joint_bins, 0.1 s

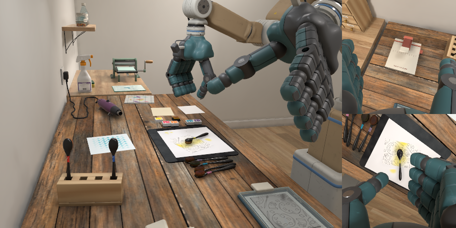R joints 45 -6 68 0 -110 70, 598 -82 208, 0 -1 -100, 59 -81 1, 40, tips 0 -35 180, 43 31 183, 14 31 183, -14 31 183, -43 31 183. L joints 18 33 104 11 -73 118, 658 434 321, 75 23 -62, 29 -96 -1, 156, tips 0 97 180, 43 -93 183, 14 -93 183, -14 -93 183, -43 -93 183. Torso joints 647. Camera 904 857 433, -23 -92 -30, -97 23 3

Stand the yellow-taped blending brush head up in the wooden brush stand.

128 128 129 128 128 128 65 128 128 128 128 128 128 128 128 128 128 128 128 128 128 128 130 131 130 131 124 129 255 128 128 128 128 128 128 128 128 128 128 128 128 128 128 128 121
